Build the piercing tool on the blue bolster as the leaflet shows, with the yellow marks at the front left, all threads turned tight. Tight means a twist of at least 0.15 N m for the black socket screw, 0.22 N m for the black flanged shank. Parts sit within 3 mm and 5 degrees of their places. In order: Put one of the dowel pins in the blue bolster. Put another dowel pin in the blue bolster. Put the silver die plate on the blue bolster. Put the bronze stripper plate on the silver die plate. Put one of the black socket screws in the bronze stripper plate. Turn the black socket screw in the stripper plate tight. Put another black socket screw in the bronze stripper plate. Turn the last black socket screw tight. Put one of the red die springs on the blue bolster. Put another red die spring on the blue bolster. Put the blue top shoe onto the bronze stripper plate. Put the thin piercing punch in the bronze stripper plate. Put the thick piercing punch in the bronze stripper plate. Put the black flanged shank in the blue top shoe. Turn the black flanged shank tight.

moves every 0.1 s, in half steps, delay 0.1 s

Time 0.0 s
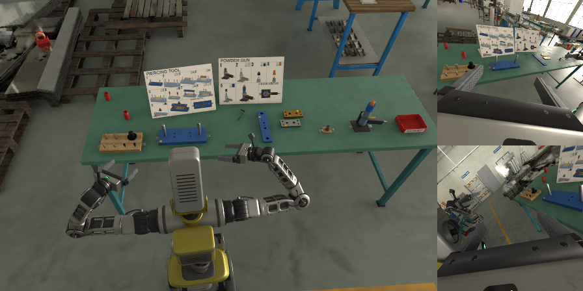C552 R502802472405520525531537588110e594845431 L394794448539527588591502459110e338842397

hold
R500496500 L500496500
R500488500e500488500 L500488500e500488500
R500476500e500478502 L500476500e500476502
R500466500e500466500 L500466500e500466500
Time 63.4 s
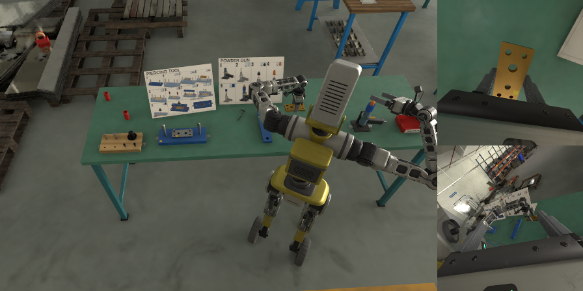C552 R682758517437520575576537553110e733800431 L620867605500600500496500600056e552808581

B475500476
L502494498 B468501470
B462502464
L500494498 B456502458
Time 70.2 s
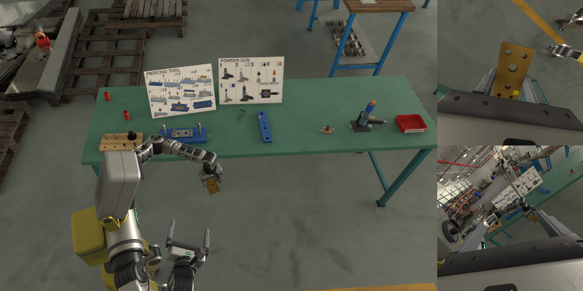C552 R474758360504520598592537488110e454800262 L487867468500600500412500453056e420815493

L469478555500474500500e459486526
L459472574500470500500e447482531
L452470586500468500500e439478532
L451470590500466500500e439476528
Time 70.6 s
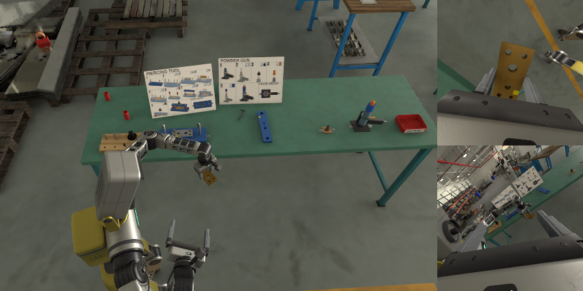C552 R474758360504520598592537489110e453800262 L480863481500600500424500435056e412812498

L449474590500464500500e437478524
L449476590500464500500e440476520
L447480589502466500500
L449482592502464500500
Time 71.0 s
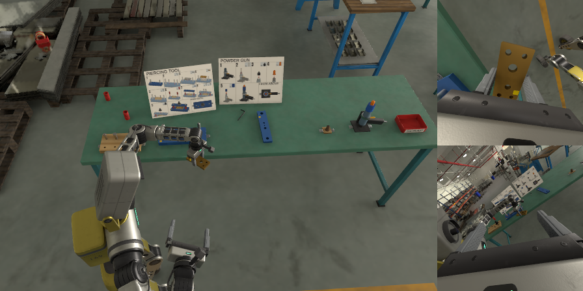C552 R474758361504520598592537488110e453800262 L469858501500600499444500417056e398807504

L449486592500464500500
L449488592500464500500
L449490592500464500500
L447494591500464502500
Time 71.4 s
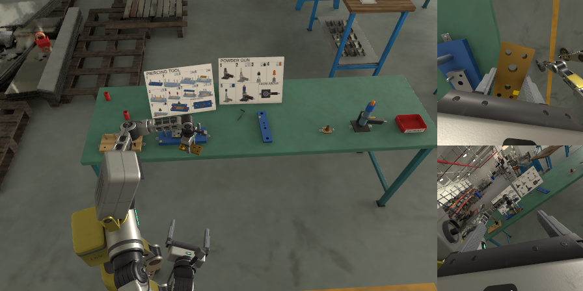C552 R474758361504520598592537488110e453800261 L458856521500600499469500405056e388804506

L449496590502466500500
L452496584502466500500
L459496572502472500500
L468500557500478500500
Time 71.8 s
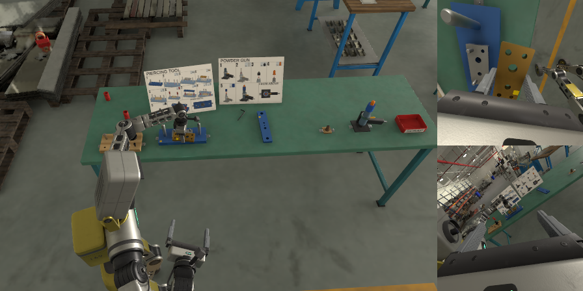C552 R474758361504520598592537488110e453800261 L447856540500600500494500400056e383802506

L480506544500484500500
L487512533500490500500
L494514524
L497512516
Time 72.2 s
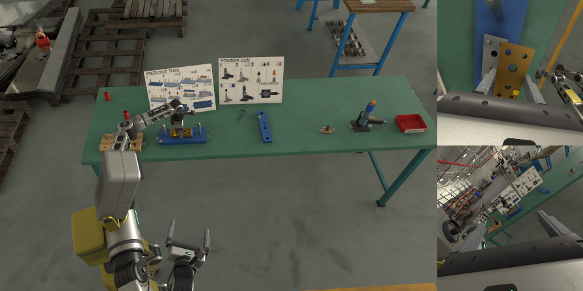C552 R474758361504520598592537488110e453800261 L443859549500600499505499400056e384803506

hold
L500498500
hold
hold
L499500516
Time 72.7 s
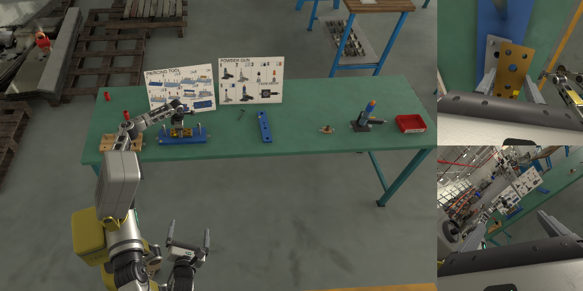C552 R474758361504520598592537488110e453800261 L443861551500600500504499400056e386804506

L499506532502498502500
L502510540
L502510538
L500512526
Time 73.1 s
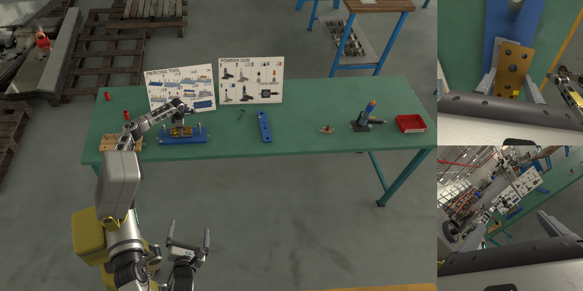C552 R474758361504520598592537488110e453800261 L443863556499600500505500400056e392805506

L499514512
L500512502
L500508500
hold
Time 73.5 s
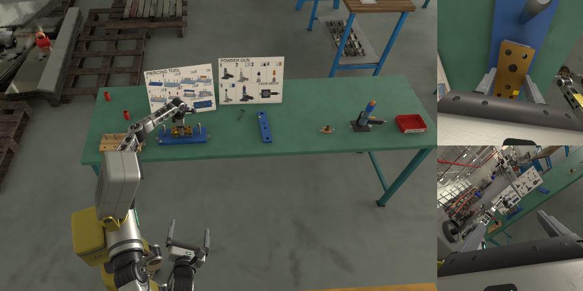C552 R474758361504520598592537488110e453800261 L443867560499600500505500400056e397806505

hold
hold
L500506498
L500516498
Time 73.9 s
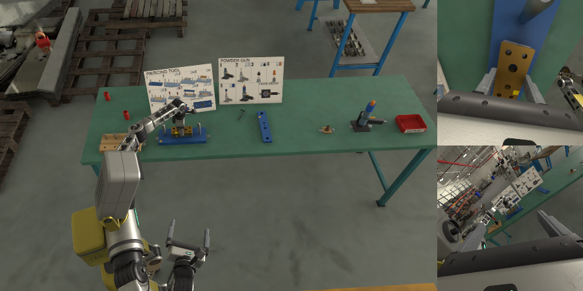C552 R474758361504520598592537488110e453800261 L443868560499600500505500400056e397806504

L500518498
L500510500
L500502500
hold
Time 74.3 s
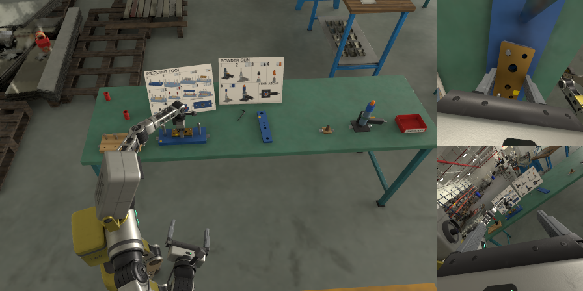C552 R474758361504520598592537488110e453800261 L443872560499600500505500400056e398808504

hold
L500502498500500500516
L500500498
hold
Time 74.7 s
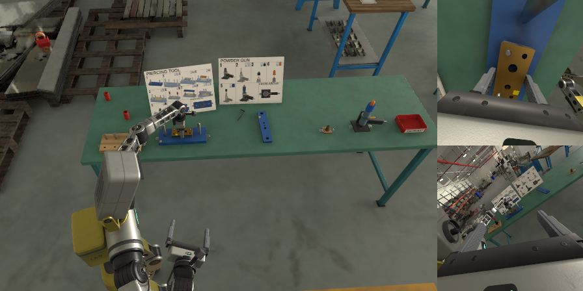C552 R474758360504520598592537488110e453800261 L443872560500600500505500400072e398808504

hold
hold
hold
L500482500e494486503
L500462500
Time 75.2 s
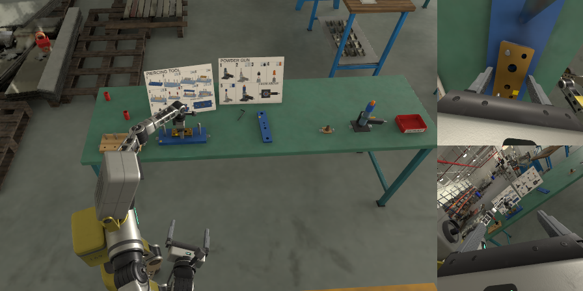C552 R474758360504520598592537488110e453800262 L443871560499600500505500400072e398808504

L496442500
L494434499500498500460
L482438496
L471446491500496500500
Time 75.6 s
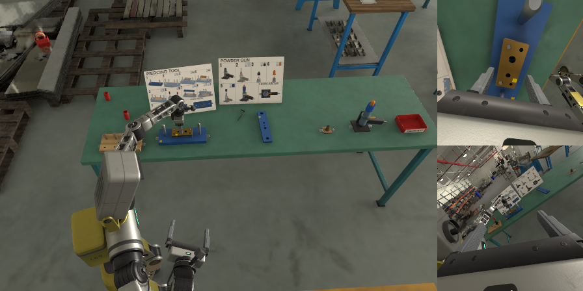C552 R474758360504520598592537488110e453800261 L442859560500600501506501400051e395803505

L451440487500490500500
L437432484500488500500
L427428481500488500500
L426428479498486500500
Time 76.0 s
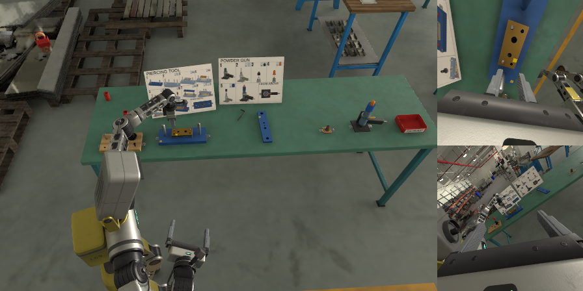C552 R474758360504520598592537489110e453800262 L431845557499600501513501401032e381798507

L422432479498486500500
L416440478498486500500
L408452477498484500500
L404468475498482500500
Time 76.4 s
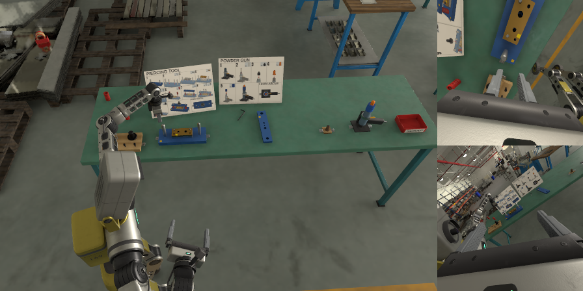C552 R474758360504520598592537489110e453800261 L413831552500600501523501403032e363791504

L402488475500482500500e413472460
L400506473500482500500e416472452
L404526475498482500500e424476449
L408542475498484502500
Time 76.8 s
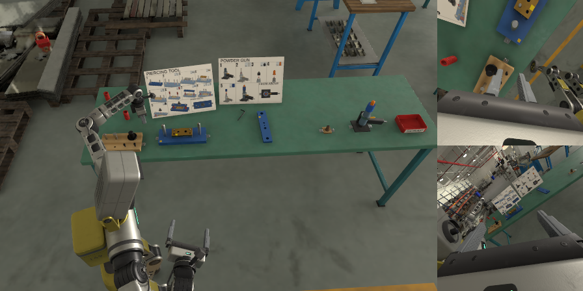C552 R474758360504520598592537489110e454800262 L391830547500600501537501407032e344784496

L416556478498486500500
L420564478500486500500
L423570481500486500500
L429570481500488500500
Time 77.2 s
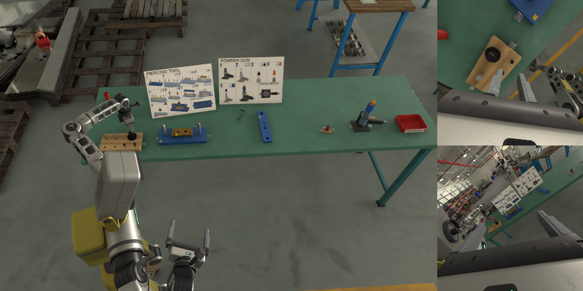C552 R474758360504520598592537489110e453800261 L373843542499600501547501412032e332780485

L439564484500490500500
L449556487500490500500e480510478
L463554490e489518491
L478552494500496500500
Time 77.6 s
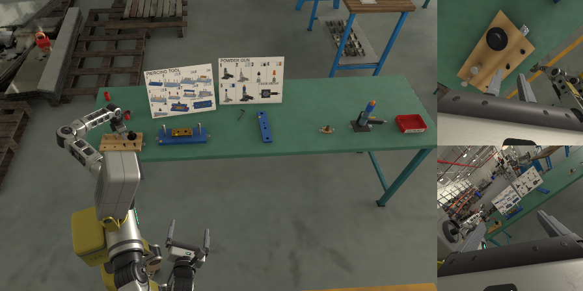C552 R474758360504520598592537488110e453800261 L360856538500600500554500416032e326781479

L490540497
L496526500
L500512500
hold
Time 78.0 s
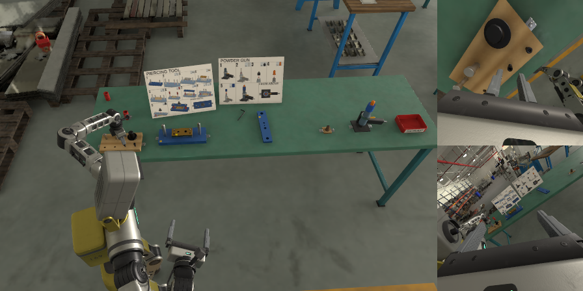C552 R474758360504520598592537488110e453800262 L358864538499600500555500416032e325783479

hold
L500500500
hold
hold
L500500502
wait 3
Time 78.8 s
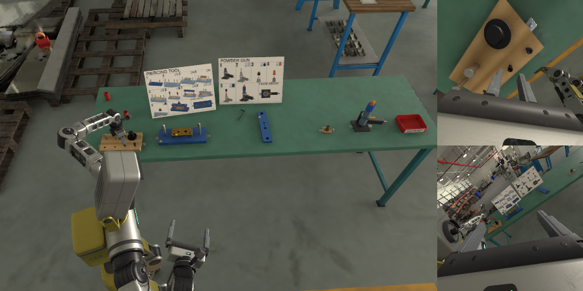C552 R474758360504520598592537488110e453800262 L358864538499600500555501416032e326783479

L502512500
L502522502500500500493
L502528502
L502530500
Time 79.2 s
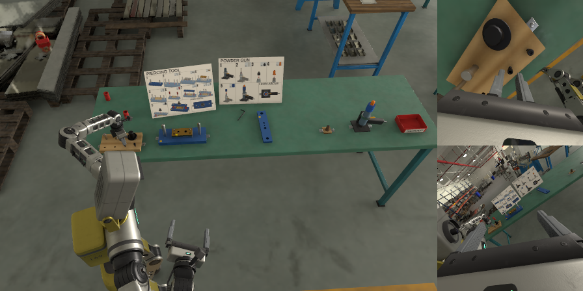C552 R474758360504520598592537488110e453800262 L359867538499600500555501416025e326784480

L500524500
L500516500
L500508500
hold
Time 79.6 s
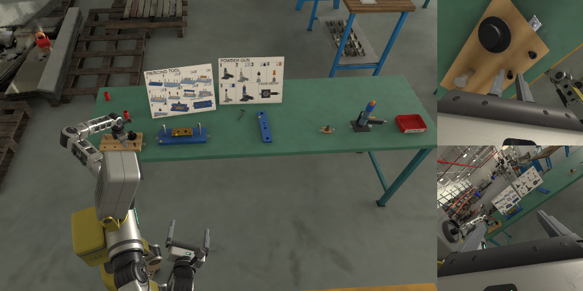C552 R474758360504520598592537488110e453800262 L359872538500600500555500416025e327785482

hold
L500500500500502498475
hold
L498500500500500500500
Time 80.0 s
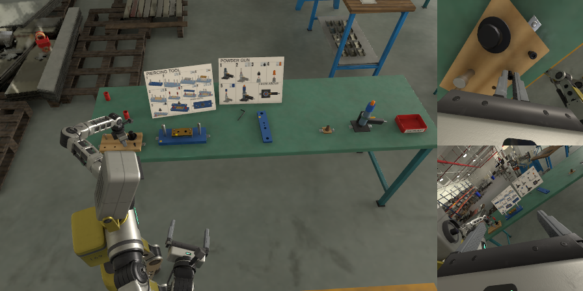C552 R474758360504520598592537488110e453800262 L359872538500600500554500416011e327785482

hold
L500500500
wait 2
L500482500
L500464500
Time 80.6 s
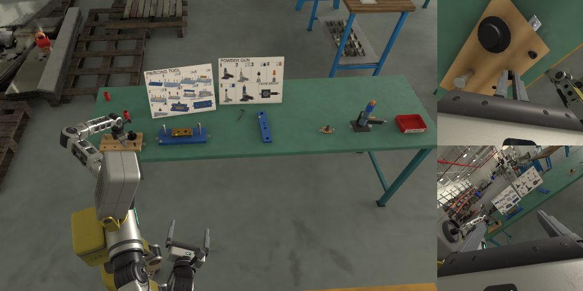C552 R474758360504520598592537488110e453800262 L359872538500600500554500416011e327785482

L500452500
L502448500
L508456499498502500500
L518468498498504500500
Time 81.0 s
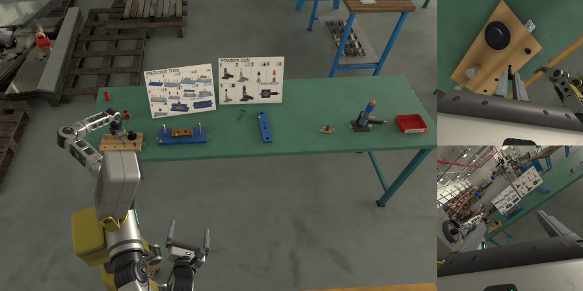C552 R474758360504520598592537488110e453800262 L359861538500600500554500416011e326782479

L541476496500508500500
L561478492500510500500e511502513
L581476492500514500500e520506524
L593472493500518500500e529506533
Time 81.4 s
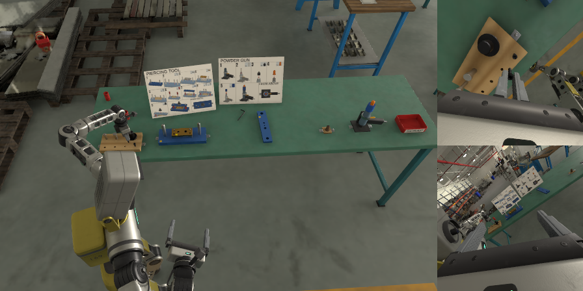C552 R474758360504520598592537488110e453800261 L369856537500600500548500413011e327782481

L599474497500520500500e540506542
L600476503500520500500e548514547
L599480511500520500500
L598484521500520500500
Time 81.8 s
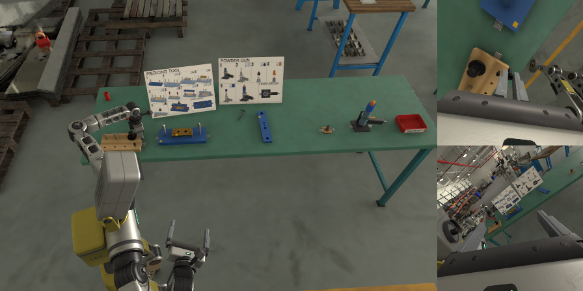C552 R474758360504520598592537488110e453800261 L391850537500600500535500406011e335783489

L598490529500520500500
L597492537500520498500
L592496545500520498500
L586500548502520500500
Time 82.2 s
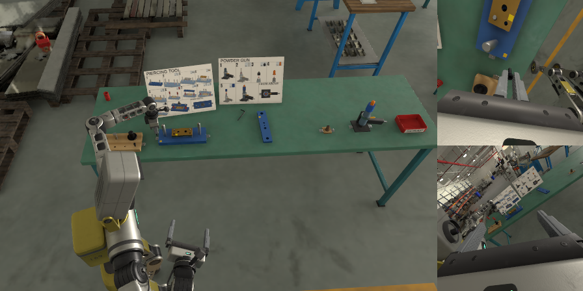C552 R474758360504520598592537488110e453800261 L412848544500600499520499402011e352788500

L576502545502518500500
L563502540502514500500
L545502532502510500500
L530506523502508500500
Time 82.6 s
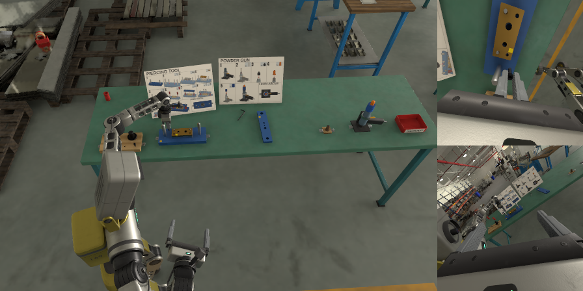C552 R474758360504520598592537488110e453800261 L427848553500600499508499400011e371794506

L519522516
L509536509500502498500
L504536504
L502524502
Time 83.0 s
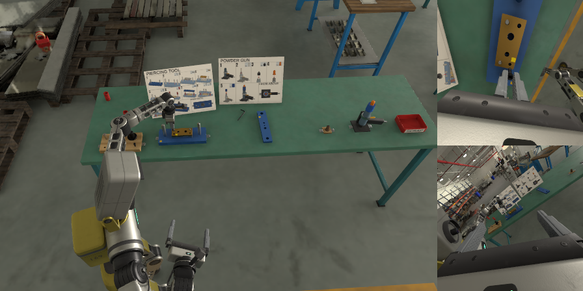C552 R474758360504520598592537488110e453800261 L431854556500600500505500400011e378797507

L500512500
hold
hold
hold
L500508500
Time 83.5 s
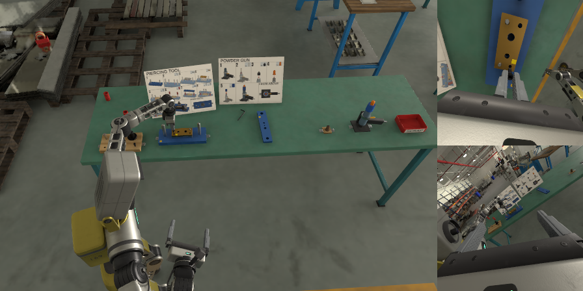C552 R474758360504520598592537488110e453800261 L431856556501600500505500400011e378797507

L500516498500500498500
L502520498
L500516500
L500512500
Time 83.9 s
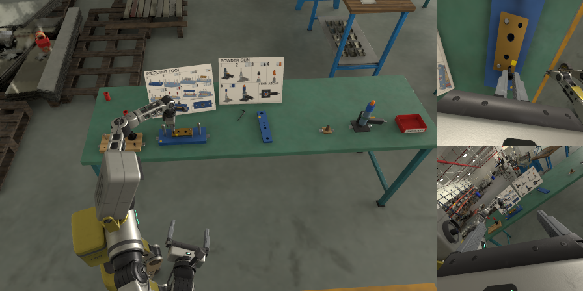C552 R474758360504520598592537488110e453800261 L431859556501600500505500400011e378798507

L500508500
L500504500
L500502500
hold
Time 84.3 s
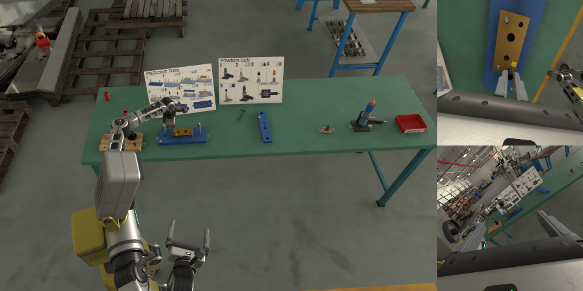C552 R474758360504520598592537488110e453800261 L431861556501600500505500400011e378798507

hold
L500508500e500494500
L500518500
L500524500
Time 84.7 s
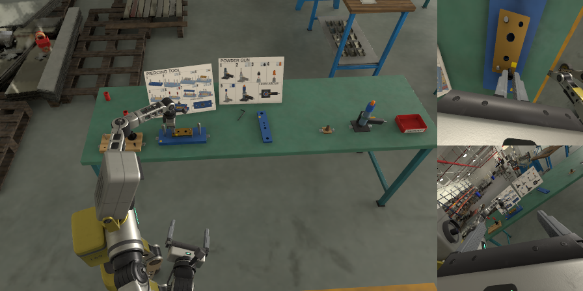C552 R474758360504520598592537488110e453800261 L431862556501600500505500400011e378798507

L500528500
L500522500
L498514500
hold
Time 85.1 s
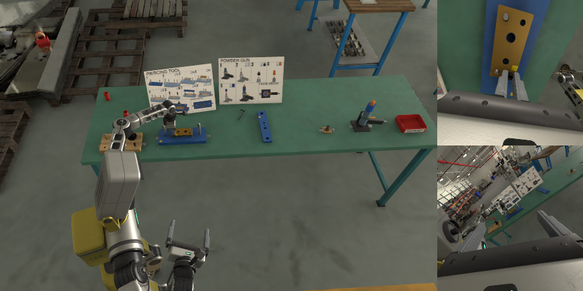C552 R474758360504520598592537488110e453800261 L431867556501600500505500400011e379799507

hold
hold
L500502500502546500500
L500502500502592500500
L498502500502610500500
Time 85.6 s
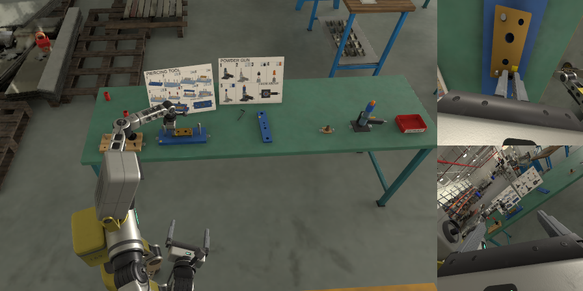C552 R474758360504520598592537488110e453800261 L431867556502600500492500400011e379799507

L498502500504610500500
L500502502504610500500
L500502502502610500500
L500502502502610500500
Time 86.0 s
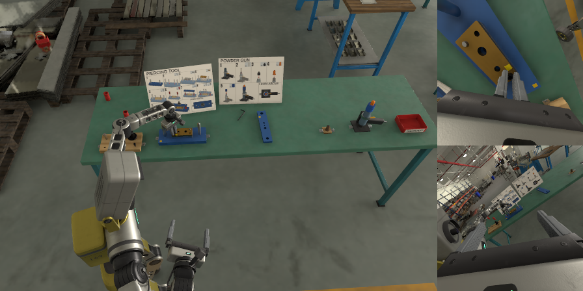C552 R474758360504520598592537488110e453800261 L431867556501600500421501438011e379800507

L500502502502610498500e498496500
L502502504502610498500
L502502504504610498500
L502502504504610498500
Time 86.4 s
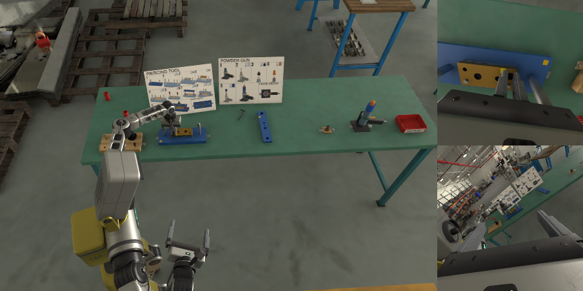C552 R474758360504520598592537488110e454800262 L431868556502600499401502516011e379800507

L504502504504610498500
L504502502504610498500
L504502502504612498500
L506502503502612498500e504494500
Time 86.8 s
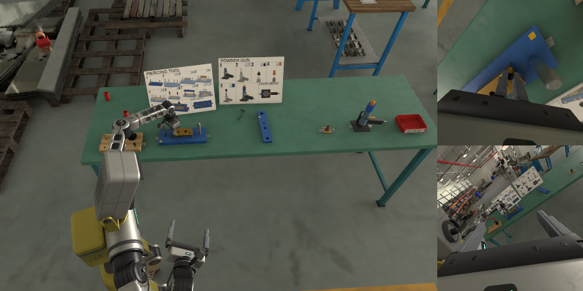C552 R473758360504520598592537489110e454800262 L431868556502600500445501583011e379800507

L506502503502610500500
L506502501504610498500
L506502501504610498500
L506502499502610498500
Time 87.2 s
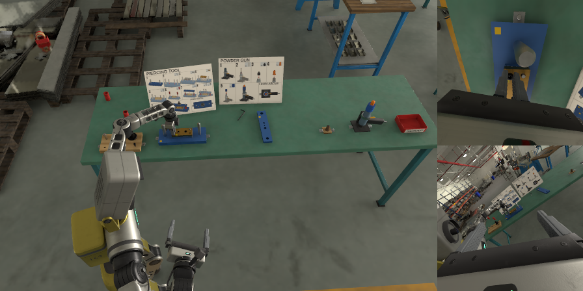C552 R473758360504520598592537489110e454800262 L430868556501600499524500597011e379799507

L506502499502610498500
L506502499502612498500
L504502496502612498500
L504502496502610498500
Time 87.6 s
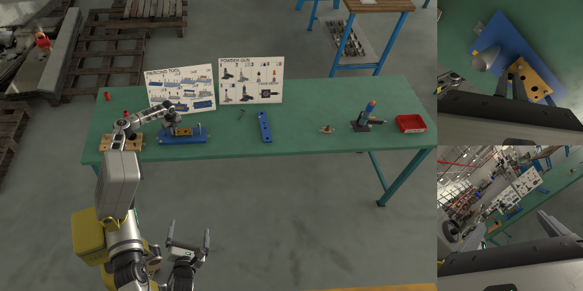C552 R474758360504520598592537488110e453800262 L431868556501600500588499548011e379800507

L504502496502610498500
L502502496502612500500e502494502
L502502496500604500500
L502502496500564500500
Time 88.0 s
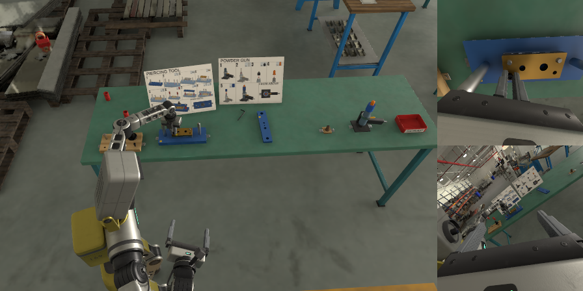C552 R474758360504520598592537488110e453800262 L431868556501600501595499468011e379800507

L502502496500524500500
hold
hold
L500502496498500500510
